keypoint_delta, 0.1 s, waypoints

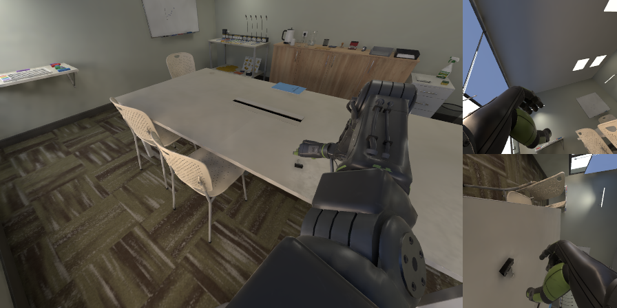R 351 552 626, 20 70 68, -96 1 27, 42, tips 15 8 125, 15 86 125, 6 44 74, -10 40 66, -21 39 60. L -313 448 30, -30 19 94, 14 98 -15, 44, tips 15 -17 124, 21 -76 126, 4 -76 125, -13 -77 121, -28 -79 109. Base. Head -43 41. Camera 1401, 0 66 75, 100 0 0

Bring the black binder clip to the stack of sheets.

R500523503503502498494502499t500499500i500500500m500499500r500500501l500500500 L499500500502505499500496501t500500500i500500500r500500500l500500500 B501500500 E501500
